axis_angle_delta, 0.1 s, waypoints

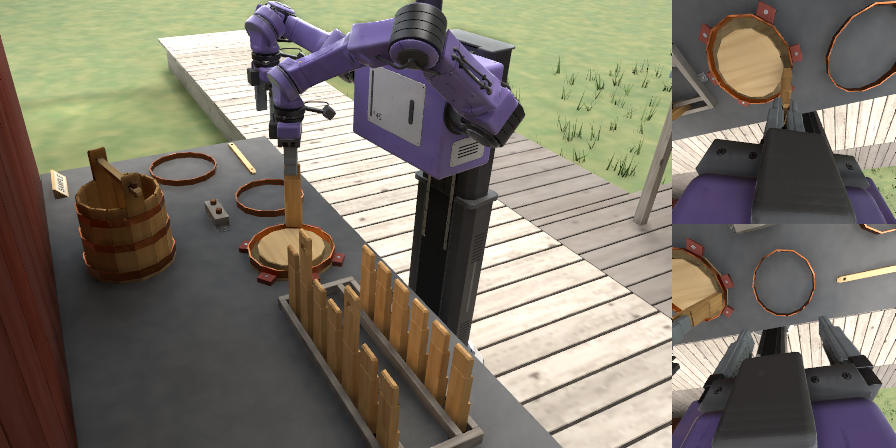R 330 -250 1053, 0 0 -100, -16 -99 0, 94. L 380 -59 988, 0 0 -100, -57 -82 0, 8. Base. Camera 1002 1007 1595, -49 -70 -52, -82 57 1

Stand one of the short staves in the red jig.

right position: 0.0 0.0 0.0
left position: 0.1 0.0 -1.7; rotation: -0.67 -0.46 -0.57 0.2; gripper: 0.0
base: 0.1 0.0 0.0
